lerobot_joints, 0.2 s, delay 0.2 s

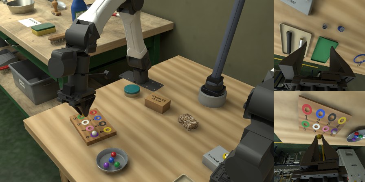R joints 11 16 99 50 90 -1, 417 -233 63, 26 5 -96, -21 98 -1, 15. L joints 0 26 75 80 89 1, 397 294 111, -2 -2 -100, -1 100 -2, 75. Camera 855 367 599, -64 -55 -53, -66 76 0
{"right_j1.pos": 10.8, "right_j2.pos": 16.1, "right_j3.pos": 98.8, "right_j4.pos": 49.8, "right_j5.pos": 90.1, "right_j6.pos": -1.3, "right_grip.pos": 20, "left_j1.pos": 0.4, "left_j2.pos": 25.7, "left_j3.pos": 75.5, "left_j4.pos": 80.2, "left_j5.pos": 89.1, "left_j6.pos": 0.9, "left_grip.pos": 100}

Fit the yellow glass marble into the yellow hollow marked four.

{"right_j1.pos": 21.4, "right_j2.pos": 16.6, "right_j3.pos": 98.2, "right_j4.pos": 49.8, "right_j5.pos": 90.2, "right_j6.pos": 2.7, "right_grip.pos": 17, "left_j1.pos": 0.4, "left_j2.pos": 25.7, "left_j3.pos": 75.5, "left_j4.pos": 80.2, "left_j5.pos": 89.1, "left_j6.pos": 0.9, "left_grip.pos": 100}
